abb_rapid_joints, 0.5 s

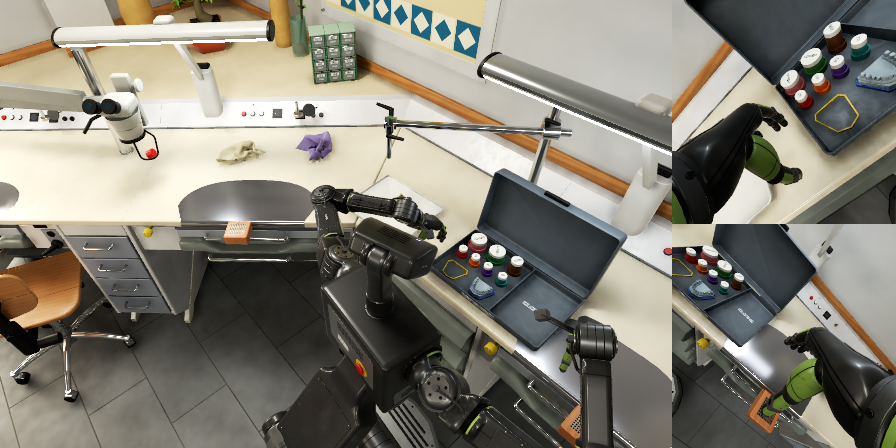R joints 122 82 -78 122 -77 90 -155, 354 -311 246, -1 0 -100, 95 33 0, 96, tips 15 -12 123, 21 106 124, 4 106 125, -13 107 122, -28 104 102. L joints 70 69 -59 135 61 -85 60, 411 242 76, 0 0 -100, -100 4 0, 72, tips 15 -3 124, 24 -90 125, 6 -90 126, -10 -40 66, -21 -39 60. Torso joints 357. Base. Camera -346 -494 1235, 33 62 -71, 85 -53 -6
T_ROB_R: MoveAbsJ [121.8,82.4,-78.3,122.3,-77.2,89.8,-154.7], vmax, fine, tool0;
T_ROB_R: g_MoveTo 96.0;
T_ROB_R: Set_thumb [15.0,-12.0,123.1];
T_ROB_R: Set_index [21.1,105.6,124.2];
T_ROB_R: Set_middle [4.0,106.3,125.3];
T_ROB_R: Set_ring [-12.5,106.7,121.6];
T_ROB_R: Set_little [-28.1,104.4,102.2];
T_ROB_L: MoveAbsJ [69.7,69.0,-59.4,135.0,60.6,-84.8,59.8], vmax, fine, tool0;
T_ROB_L: g_MoveTo 71.7;
T_ROB_L: Set_thumb [14.6,-3.5,124.4];
T_ROB_L: Set_index [24.2,-90.0,125.4];
T_ROB_L: Set_middle [6.4,-90.4,125.6];
T_ROB_L: Set_ring [-10.2,-40.0,65.9];
T_ROB_L: Set_little [-21.4,-38.6,59.7];
Set_torso [356.7];
Set_base [0.0,0.0,0.0];

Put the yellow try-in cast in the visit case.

T_ROB_L: MoveAbsJ [64.4,92.0,-56.9,131.9,71.9,-66.2,41.6], vmax, fine, tool0;
T_ROB_L: g_MoveTo 73.8;
T_ROB_L: Set_thumb [14.6,-2.5,124.4];
T_ROB_L: Set_index [23.2,-90.9,125.4];
T_ROB_L: Set_middle [6.4,-90.8,125.6];
T_ROB_L: Set_ring [-10.3,-39.9,65.9];
T_ROB_L: Set_little [-21.1,-38.6,59.7];
